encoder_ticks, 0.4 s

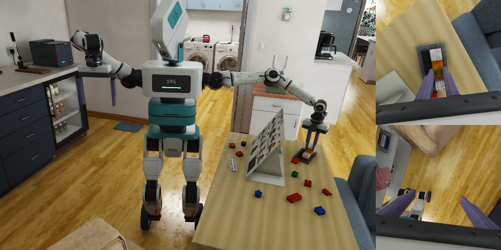R joints -21 135 40 97 -48 94 -147, 407 -303 394, 0 0 -100, 0 -100 0, 128. L joints 26 99 -77 45 -45 64 -102, 149 804 63, 0 0 -100, 62 78 0, 25. Torso joints 348. Base. Camera 1542 114 812, -91 -1 -41, -3 100 3
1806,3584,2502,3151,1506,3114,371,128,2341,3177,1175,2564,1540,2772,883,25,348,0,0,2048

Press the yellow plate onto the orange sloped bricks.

1806,3584,2502,3152,1505,3113,371,128,2341,3176,1175,2563,1541,2772,881,47,348,0,0,2048
